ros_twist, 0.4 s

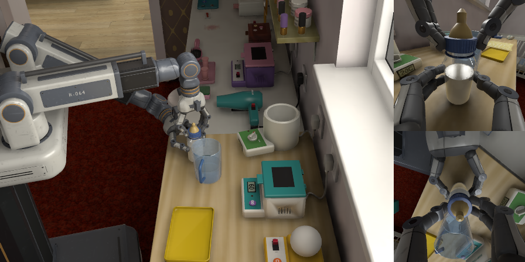R 557 -128 971, 0 0 -100, 93 37 0, 36, tips 0 -27 145, 12 25 146, -12 26 146. L 554 -122 906, 40 -90 -17, -91 -40 0, 46, tips 0 31 145, 12 -32 146, -12 -32 146. Camera 393 -1410 1930, 11 79 -60, 98 -19 -7

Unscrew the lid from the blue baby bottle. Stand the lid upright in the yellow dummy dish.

right_twist: {linear: {x: -0.001, y: -0.001, z: 0.001}, angular: {x: 0.00, y: 0.01, z: 1.95}}
right_gripper: {position: 0.022}
right_thumb: {thumb_x: 0.000, thumb_y: 0.000, thumb_z: 0.000}
right_index: {index_x: 0.000, index_y: 0.000, index_z: 0.000}
right_middle: {middle_x: 0.000, middle_y: 0.000, middle_z: 0.000}
left_twist: {linear: {x: 0.000, y: 0.000, z: 0.000}, angular: {x: 0.00, y: 0.00, z: 0.00}}
left_gripper: {position: 0.031}
left_thumb: {thumb_x: 0.000, thumb_y: 0.000, thumb_z: 0.000}
left_index: {index_x: 0.000, index_y: 0.000, index_z: 0.000}
left_middle: {middle_x: 0.000, middle_y: 0.000, middle_z: 0.000}
